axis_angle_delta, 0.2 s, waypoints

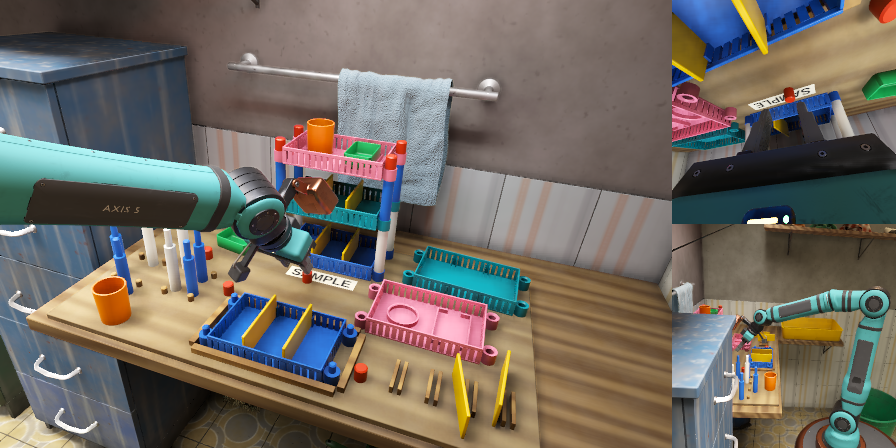R 666 -90 91, 58 6 -81, -10 99 0, 36. Camera 111 -514 563, 75 46 -48, 55 -84 5

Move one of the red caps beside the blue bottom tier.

position: 1.6 1.2 -1.9; rotation: 0.08 -0.98 -0.20 7.4
